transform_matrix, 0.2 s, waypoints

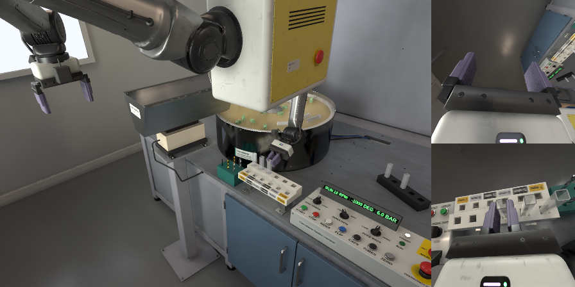R 172 -264 169, 5 88 -47, 100 -6 0, 18. L 313 438 634, 0 0 -100, 0 -100 0, 94. Base. Camera -438 622 858, 65 -59 -48, -69 -72 -6
right matrix: 0.024 0.998 0.052 0.172 0.467 -0.057 0.882 -0.264 0.884 0.003 -0.468 0.169; gripper: 0.018
left matrix: 1.000 0.000 0.000 0.313 0.000 -1.000 0.000 0.438 0.000 0.000 -1.000 0.634; gripper: 0.094
base: 0.000 0.000 0.000

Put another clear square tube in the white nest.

right gripper: 0.031
